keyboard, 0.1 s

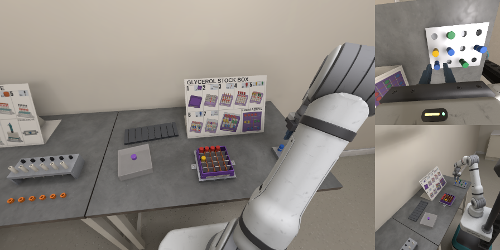R 456 544 481, -1 100 -1, 11 -1 -99, 29. Base. Camera 1439, 0 68 73, 100 0 0

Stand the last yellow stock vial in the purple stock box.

> d7 f4 w2
